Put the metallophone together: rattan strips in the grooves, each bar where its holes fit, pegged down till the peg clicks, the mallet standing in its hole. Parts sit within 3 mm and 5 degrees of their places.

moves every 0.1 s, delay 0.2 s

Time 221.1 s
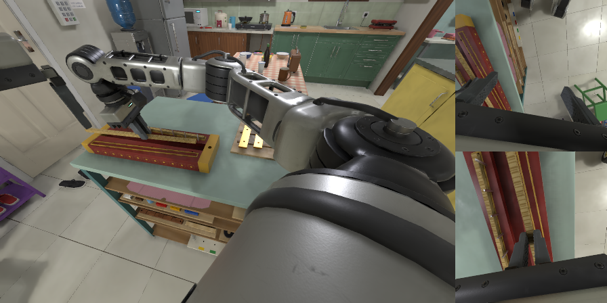C544 R432580345515598511484514402011e496532337 L426540292500600500436500423110e407496224 E449544

hold
hold
R500507500
R500513500
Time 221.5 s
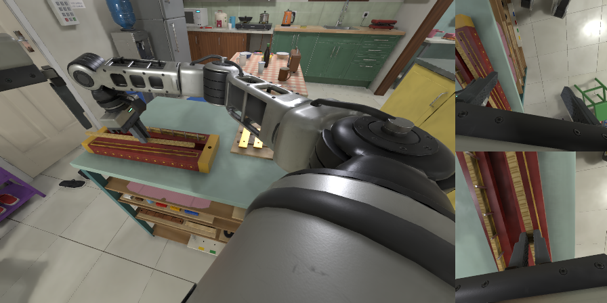C544 R431582345514598511484513402011e495534336 L426540292500600500436500423110e407496224 E449544

R500517500
R500517500e499505499
R500513499e499503499
R500508498e500501500
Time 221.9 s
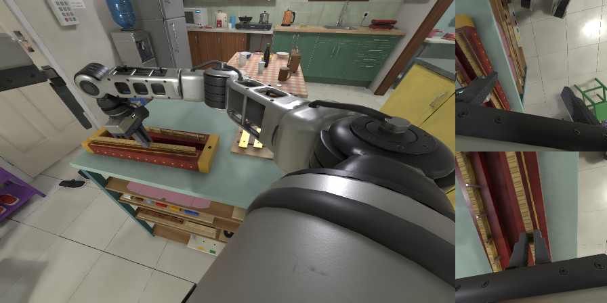C544 R431588345514598511484513402011e495536336 L426540292500600500436500423110e407497224 E449544

R500506498
R500503499
hold
hold
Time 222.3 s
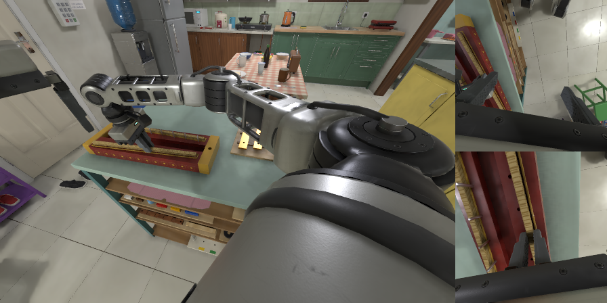C544 R431592345514598511484514402011e495538336 L426542292500600500436500423110e406497224 E449544

R500500500
R500497500
R500494501500500500500
R500492502
R500495501
R500498500
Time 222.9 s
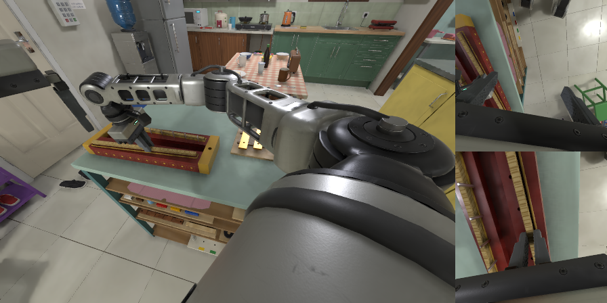C544 R431591345514598511484514402011e495538336 L426541292500600500436500423110e406497224 E449544

hold
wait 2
R500504500
R500507500
R500507499
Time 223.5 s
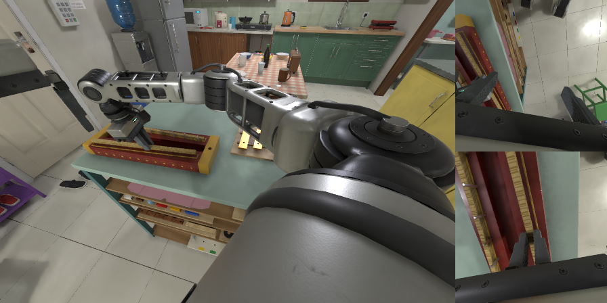C544 R431590345514598511484514402011e495537336 L426541292500600500436500423110e406497224 E449544

R499504498
R499503498
R500503498
hold
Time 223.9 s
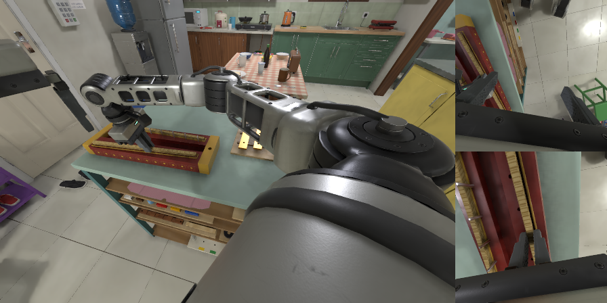C544 R431592344514598511484514402011e495538336 L426541292500600500436500423110e406497224 E449544

hold
hold
R500501500500500500510
hold
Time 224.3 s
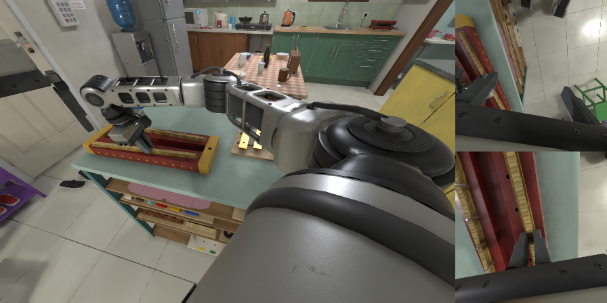C544 R431593344514598511484514402011e495539336 L426541292500600500436500423110e406497224 E449544

hold
hold
R500495500
R500488500
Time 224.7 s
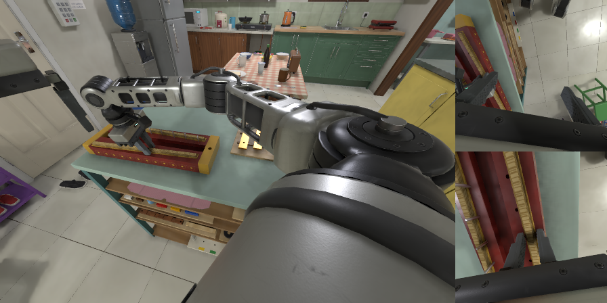C544 R431593344515598511484514402021e495539336 L426541292500600500436500423110e406497224 E449544

R503479500500501500500
R508472500500502500500
R519475501500506501519
R535486503499511501500
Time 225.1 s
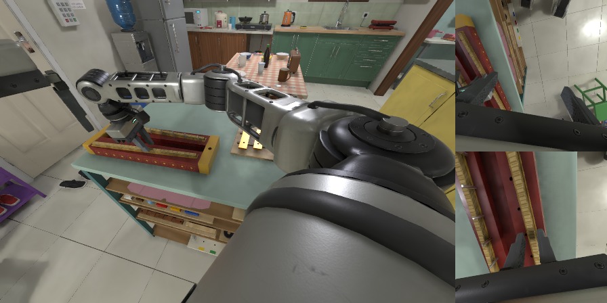C544 R432588344515598511483514402021e496537336 L426541292500600500436500423110e406497224 E449544

R547496504499514501500
R552501503499516501500
R553503503499516501500e552502511
R553504503498516502500e554500507
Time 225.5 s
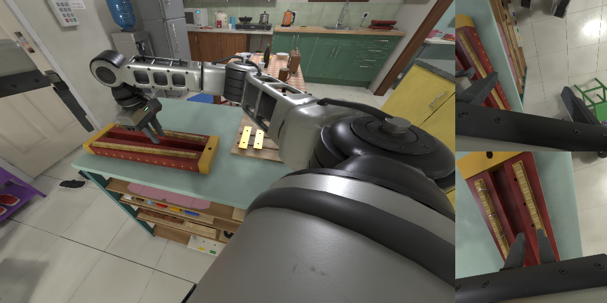C544 R445581345514599509469513406021e509535342 L426541292500600500436500423110e406497224 E449544

R553504503498517502500e555499503
R553503503499517501500
R553502503499516501500
R553503503499516501500
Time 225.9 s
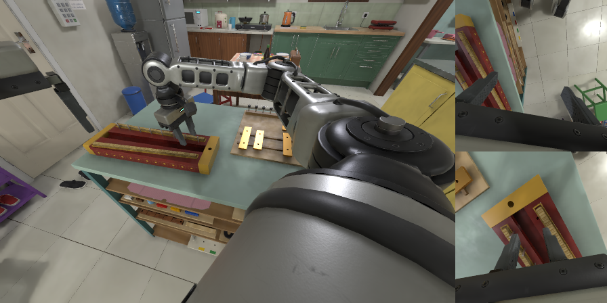C544 R469582346513599504446510417040e534535345 L426541292500600500436500423110e406497224 E449544

R553503504499516501500
R552503504499516501500
R552503504500516502500
R552503504500516502500
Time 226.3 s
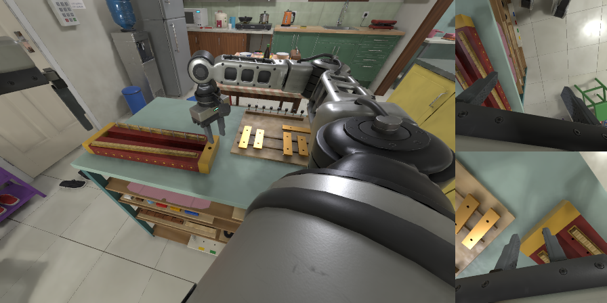C544 R493583347511599500427508432040e558534341 L426541292500600500436500423110e406497224 E449544

R552502504500516501500
R552502504500516501500
R552503504500516501500
R553503503500516501500
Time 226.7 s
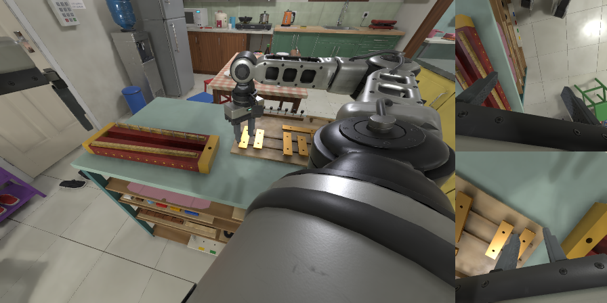C544 R516584349508600498412506453040e580529327 L426541292500600500436500423110e406497224 E449544

R552502504501516501500
R552502504501516501500
R552503504501516502500e519495463
R553503505501516502500e516498465
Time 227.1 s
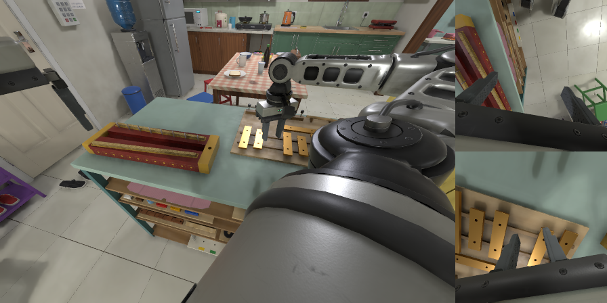C544 R539585351505600497403504476040e594523310 L426541292500600500436500423110e406497224 E449544

R552503505501516501500e512497469
R552502504501517500500e509498473
R550504504502516500500
R548508504501514501500
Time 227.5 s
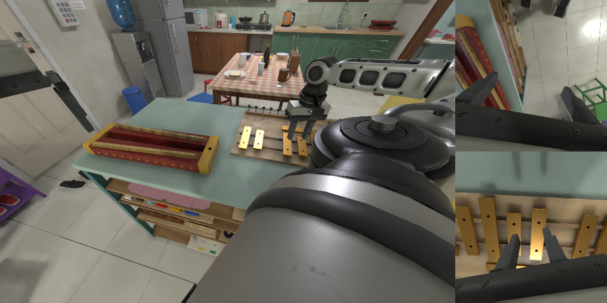C544 R562587353501600498400501501040e601522294 L426542292500600500436500423110e406497224 E449544

R537512504501511501500
R521514502501507500500
R508511501
R502505500
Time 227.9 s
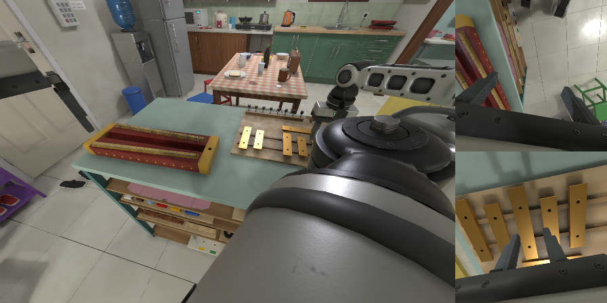C544 R583591354500600499403500522040e604522287 L426542292500600500436500423110e406497224 E449544

hold
R500500500
hold
R500503500
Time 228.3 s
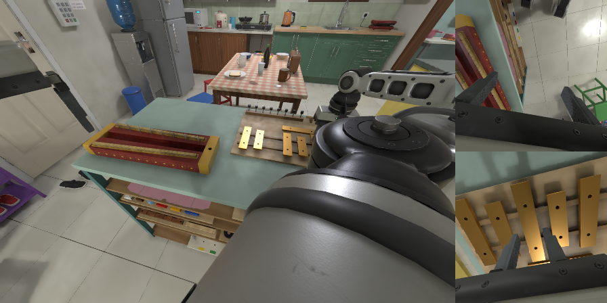C544 R585594354500600500403500525040e604523286 L426542292500600500436500423110e406497224 E449544

R501508501500501500500
R501514501
R500520501
R500520500
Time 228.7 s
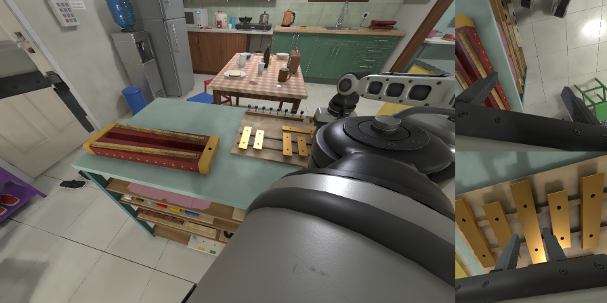C544 R585596355500600500403500526040e604523287 L426542292500600500436500423110e406497224 E449544

R500515500
R500508500
R500503500
hold
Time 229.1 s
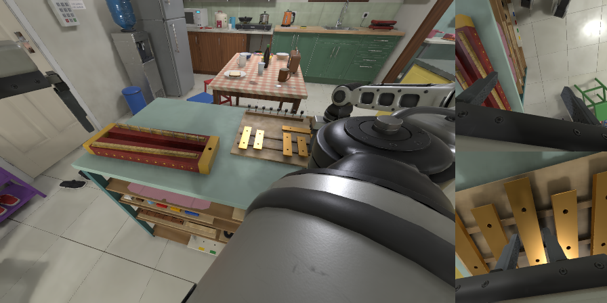C544 R585604354500600500403500526040e603524289 L426542292500600500436500423110e406497224 E449544

hold
R500500500500500500476
hold
hold
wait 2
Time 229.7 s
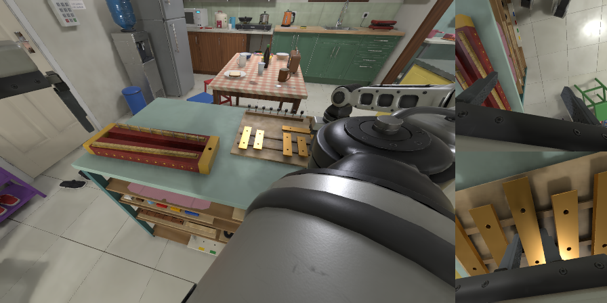C544 R585604355500600500403500526032e603525289 L426542292500600500436500423110e406497224 E449544

hold
R500492500e501501496
R500483500e501499495
R500471500e501495494
R500463500e501493493
R500468500e500493496
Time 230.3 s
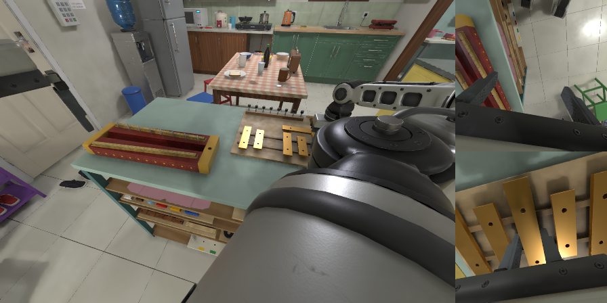C544 R585600354500600500403500526032e603524288 L426541292500600500436500423110e406497224 E449544

R500479500
R499489500
hold
R500499500
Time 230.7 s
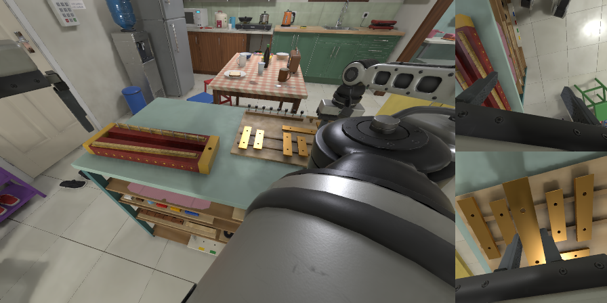C544 R585588355500600500403500526032e604521286 L426542292500600500436500423110e406497224 E449544

hold
B500500501
B500500508
B500500522
L499500499 B500500537
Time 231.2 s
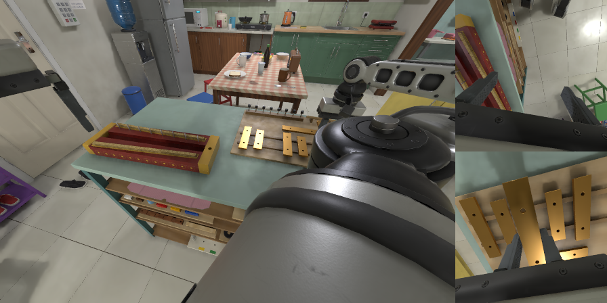C544 R585587354500600500403500526032e604521286 L426541292500600500436500423110e406497224 E449544

R498498501 B500500550
B500500560
R499499500 B500500566
R499499500 L499500499 B500500569
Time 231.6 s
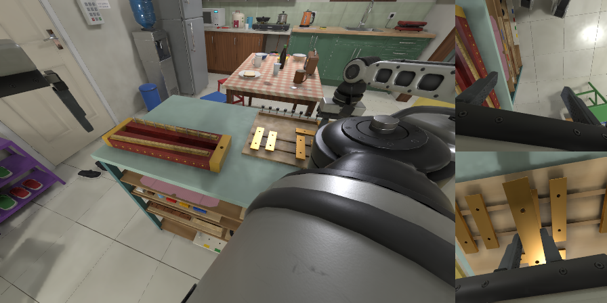C544 R585587355500600500403500526032e604521286 L426541292500600500436500423110e406497224 E449544

B500500568
B500500563
B500500554
L501500500 B500500543
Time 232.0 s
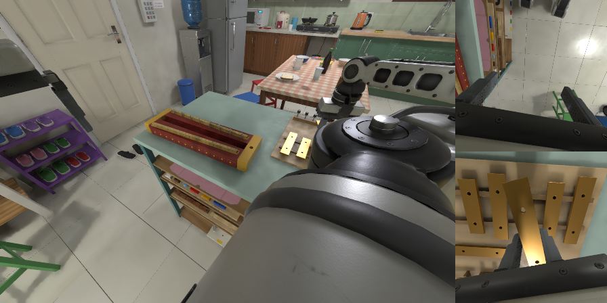C544 R585587355500600500403500526032e604521286 L426541292500600500436500423110e406497223 E449544

R501499499 B500500529
B500500514
R502499499 L501500501 B506500503
B518500499
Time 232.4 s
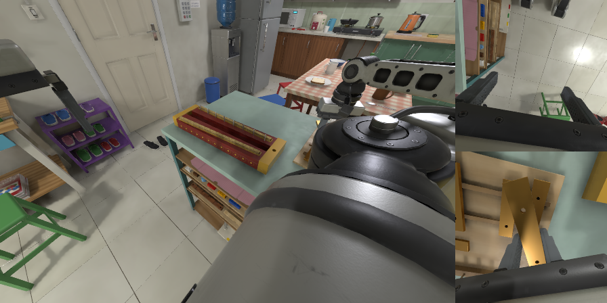C544 R585587355500600500403500526032e604521286 L426541292500600500436500423110e406497223 E449544

B533500499
B546500500
B554500500
B555500500
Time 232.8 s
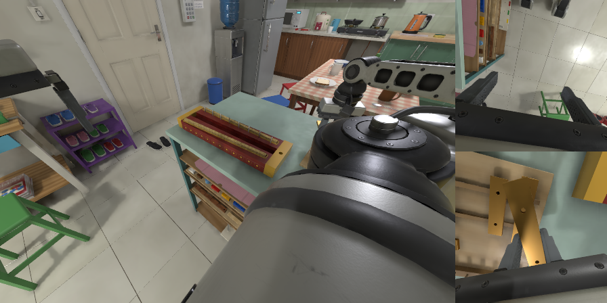C544 R585587355500600500403500526032e603521286 L426541292500600500436500423110e406497224 E449544

B551500500
B541500500
B528500500
B513500500
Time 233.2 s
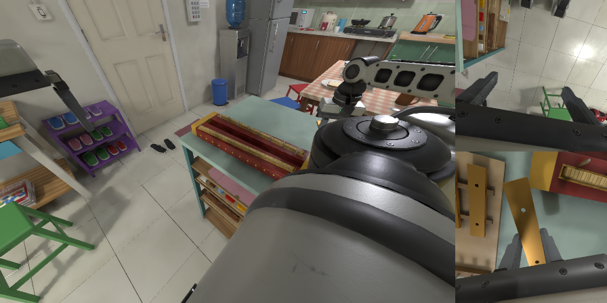C544 R585587354500600500403500526032e604521285 L426542292500600500436500423110e406497224 E449544

B502500494
B498500481
R501499499 B498500465
R501499500 L500500501 B500500452
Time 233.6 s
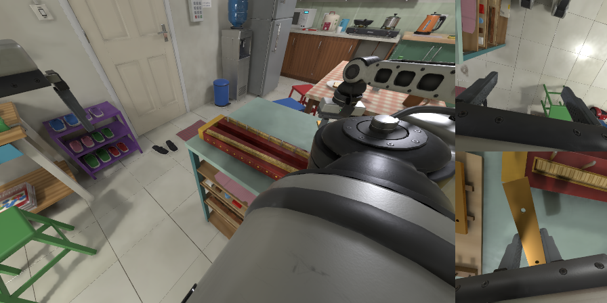C544 R585587355500600500403500526032e604521286 L426542292500600500436500423110e406497224 E449544

B501500442
R501499499 B501500435
B500500432
L501500500 B500500433
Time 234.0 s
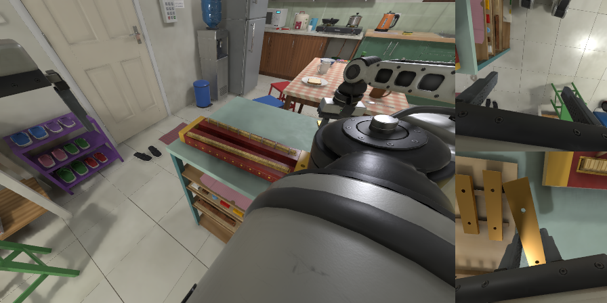C544 R586587354500600500403500526032e604521285 L426541292500600500436500423110e406497224 E449544

B500500437
B500500446
R499498500 L499500499 B500500458
B500500472
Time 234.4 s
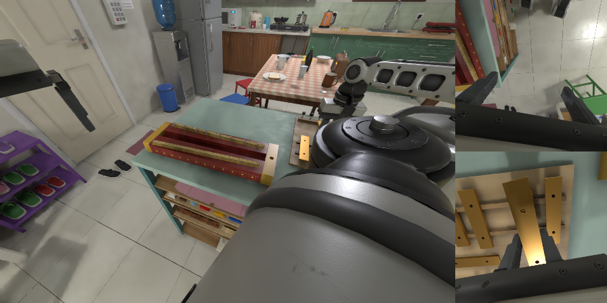C544 R586587354500600500403500526032e604521285 L427541293500600500436500423110e406497224 E449544

B500500487
R498499501 L499500499
hold
hold
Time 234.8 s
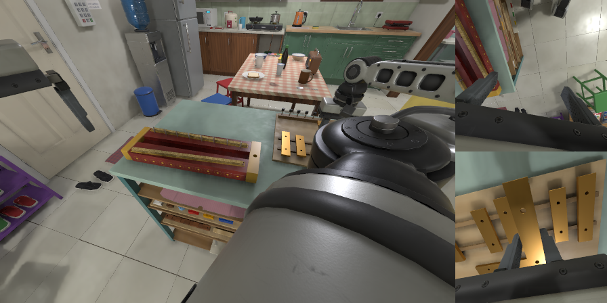C544 R586587354500600500403500526032e604521285 L426541292500600500436500423110e406497224 E449544

hold
R491498500
R480498500
R467497501
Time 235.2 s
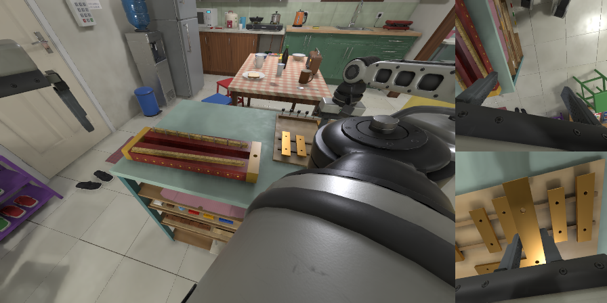C544 R585587355500600500403500526032e604521286 L426541292500600500436500423110e406497224 E449544

R456496502
R448496502
R446497501e491505528
R445497501e489508531
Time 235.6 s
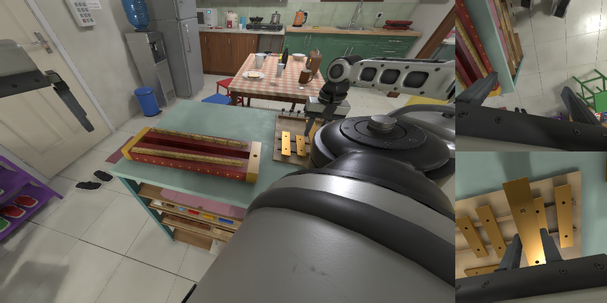C544 R571586355500600500403500526032e602520291 L426541292500600500436500423110e406497224 E449544

R445496502500499501500
R445496502
R446496502
R446496502
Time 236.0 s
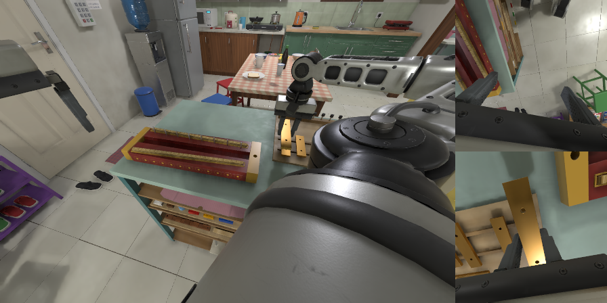C544 R547586356500600500403500525032e597523305 L426542292500600500436500423110e406497224 E449544

R446496502
R445496502
R445496502
R445496502501499500500
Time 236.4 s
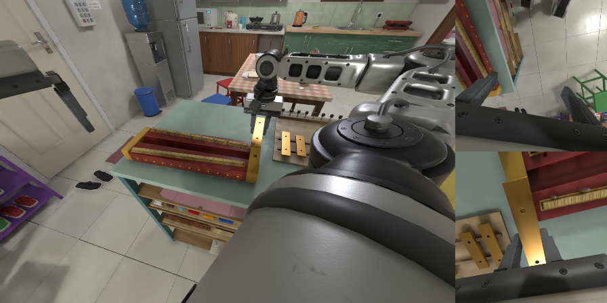C544 R523584357500600500403500525032e586527322 L426542292500600500436500423110e406497224 E449544

R446496502
R446496502
R445496502
R445496501e449505517
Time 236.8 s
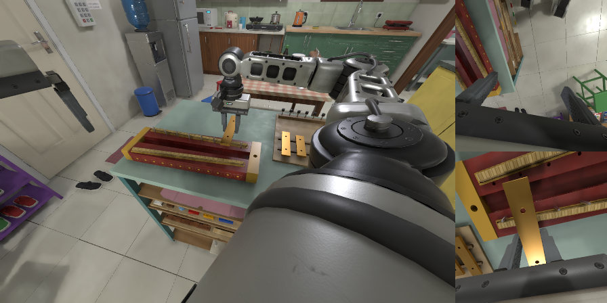C544 R498583358500600500403500524032e567533336 L426542292500600500436500423110e406497224 E449544

R446496502e447501513
R446496502
R446496502500499501500
R446496502
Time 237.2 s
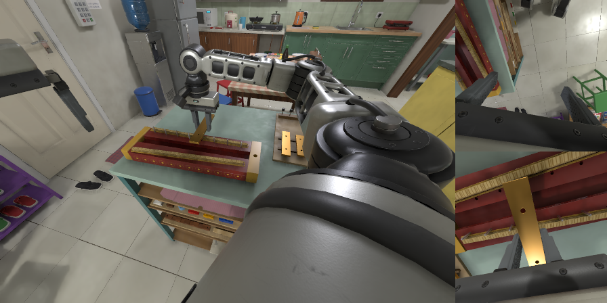C544 R474581359501600500403501524032e544535344 L426541292500600500436500423110e406497224 E449544

R445496502
R445496502
R446497502
R449502502
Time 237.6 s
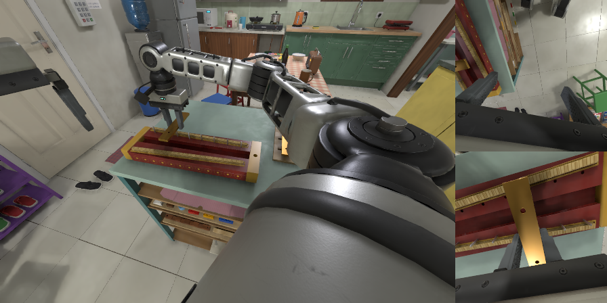C544 R450580360500600500403500524032e519536344 L426541292500600500436500423110e406497224 E449544

R456509502501499500500
R472514502
R487515502
R497510503
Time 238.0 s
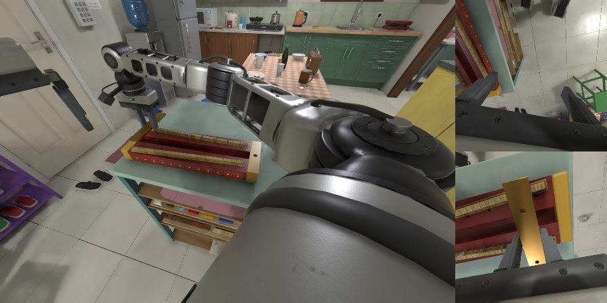C544 R427582361501600500403501523032e494534336 L426541292500600500436500423110e406497224 E449544

hold
hold
hold
hold
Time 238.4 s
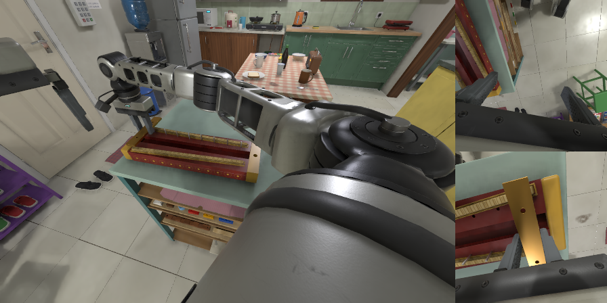C544 R424587361500600500403500523032e490536333 L426541292500600500436500423110e406497224 E449544

hold
hold
R501498499
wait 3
R498502497
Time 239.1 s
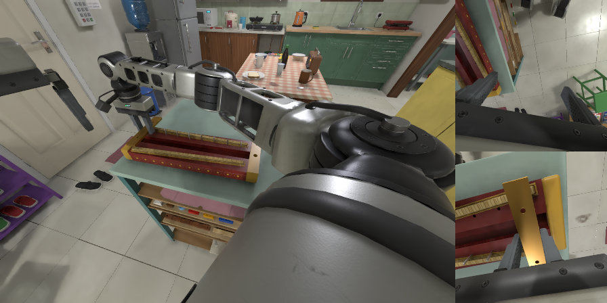C544 R424586361500600500403500523032e491536333 L426541292500600500436500423110e406497224 E449544

R497505495
R498508496
R500510498e501501501
R500509499
